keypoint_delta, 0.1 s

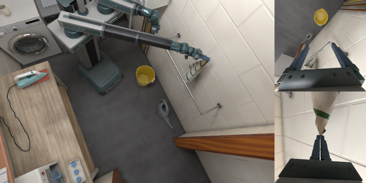R 702 1153 619, 94 28 -19, 19 0 98, 3. L 317 1318 917, 23 97 -8, 34 0 94, 80. Camera 2547, 11 96 28, 99 -11 0

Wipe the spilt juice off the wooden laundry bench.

R489517494487533497489533506 L500500500500500500500500500
